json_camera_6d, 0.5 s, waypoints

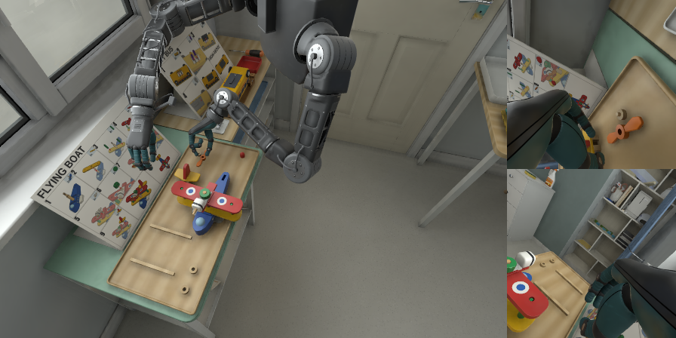R -319 -22 864, 0 77 64, -11 64 -76, 23, tips 16 31 122, 23 69 124, 6 69 124, -10 40 64. L -197 -61 1053, 1 96 26, 100 1 -5, 13, tips 16 -26 124, 16 -66 124, 6 -43 73, -10 -40 66. Base. Camera 867, -3 -59 -81
{"right": {"position": [-0.319, -0.022, 0.864], "rotation": [0.994, 0.073, -0.083, -0.110, 0.635, -0.765], "gripper": 0.023, "thumb": [0.016, 0.031, 0.122], "index": [0.023, 0.069, 0.124], "middle": [0.006, 0.069, 0.124], "ring": [-0.010, 0.040, 0.064]}, "left": {"position": [-0.197, -0.061, 1.053], "rotation": [0.049, -0.262, 0.964, 0.999, 0.006, -0.049], "gripper": 0.013, "thumb": [0.016, -0.026, 0.124], "index": [0.016, -0.066, 0.124], "middle": [0.006, -0.043, 0.073], "ring": [-0.010, -0.040, 0.066]}, "base": [0.000, 0.000, 0.000]}

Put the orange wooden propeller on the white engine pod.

{"right": {"position": [-0.319, -0.021, 0.864], "rotation": [0.994, 0.073, -0.084, -0.112, 0.635, -0.764], "gripper": 0.042, "thumb": [0.015, 0.018, 0.125], "index": [0.024, 0.076, 0.125], "middle": [0.006, 0.076, 0.125], "ring": [-0.010, 0.040, 0.067]}, "left": {"position": [-0.200, -0.065, 1.082], "rotation": [0.044, -0.200, 0.979, 0.999, 0.005, -0.044], "gripper": 0.020, "thumb": [0.015, -0.022, 0.124], "index": [0.015, -0.071, 0.125], "middle": [0.006, -0.043, 0.074], "ring": [-0.010, -0.040, 0.067]}, "base": [0.000, 0.000, 0.000]}
